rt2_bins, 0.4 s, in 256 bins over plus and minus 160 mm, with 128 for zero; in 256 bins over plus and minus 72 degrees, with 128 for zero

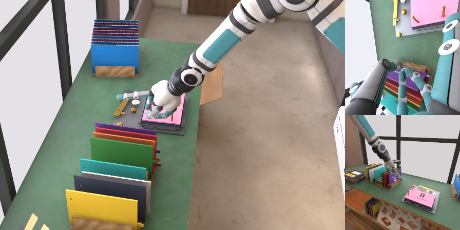R 706 -230 181, 54 -18 -82, -43 78 -46, 12, tips 0 -14 147, 113 -36 129, 8 11 147, -8 11 146, -113 -37 129. Base. Camera 462 921 1076, 11 -78 -61, -98 -19 6

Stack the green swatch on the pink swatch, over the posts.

0 157 202 140 144 160 98 236 128 128 128 128 128 128 128 128 128 128 128 128 128 128 128 128 128 128
